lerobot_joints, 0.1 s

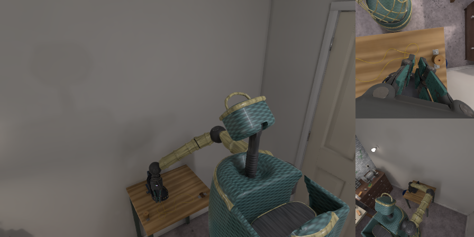R joints 88 4 67 85 104 65 96, 644 228 128, -21 8 -98, 35 94 0, 12. Torso joints 789. Camera -470 522 1313, 82 -35 -45, -42 -91 -5
{"j1.pos": 87.9, "j2.pos": 3.6, "j3.pos": 66.9, "j4.pos": 84.7, "j5.pos": 103.7, "j6.pos": 64.7, "j7.pos": 96.1, "grip.pos": 11, "t1.pos": 788.9}

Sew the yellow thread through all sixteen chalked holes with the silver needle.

{"j1.pos": 89.6, "j2.pos": 3.1, "j3.pos": 65.2, "j4.pos": 85.3, "j5.pos": 100.2, "j6.pos": 63.4, "j7.pos": 98.9, "grip.pos": 11, "t1.pos": 789.0}
